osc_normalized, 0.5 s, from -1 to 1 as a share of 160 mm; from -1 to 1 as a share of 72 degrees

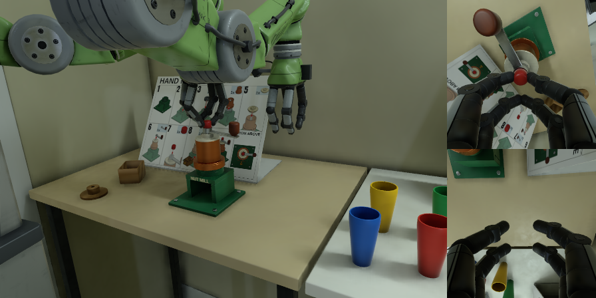R 496 -235 972, 0 1 -100, 99 -13 0, 32, tips 18 -24 147, 18 24 147, -18 24 147, -18 -24 147. L 433 -52 994, 10 12 -99, -80 60 -1, 13, tips 18 13 146, 18 -16 145, -18 -5 145, -18 5 145. Base. Camera -251 -428 1160, 86 41 -30, 42 -91 -6

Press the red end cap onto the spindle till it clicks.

[0.000, 0.000, 0.000, 0.000, 0.000, 0.000, 0.50, 0.000, 0.000, 0.000, 0.000, 0.000, 0.000, 0.000, 0.000, 0.000, 0.000, 0.000, 0.000, 0.003, 0.002, -0.009, 0.000, 0.000, 0.000, 1.00, -0.001, 0.022, 0.015, 0.000, -0.036, 0.023, 0.000, -0.031, 0.025, 0.000, 0.031, 0.025, 0.000, 0.000, 0.000]
